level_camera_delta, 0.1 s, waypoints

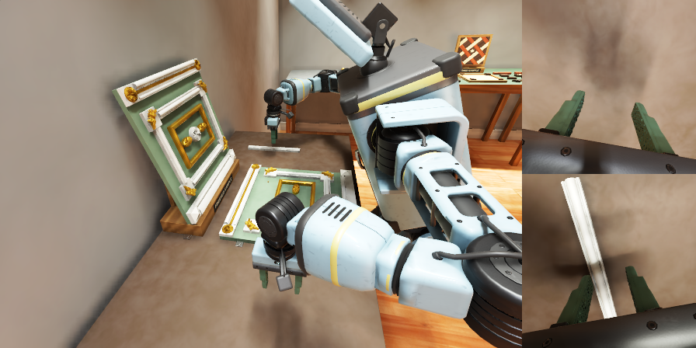R 43 546 1166, 0 100 -1, -21 -1 -98, 44. L 21 525 345, 0 100 0, -97 0 22, 63. Base. Camera 623, -3 54 84, 100 5 0

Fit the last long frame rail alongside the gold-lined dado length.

R496538525501501501500 L500500500500498500500 B500500500
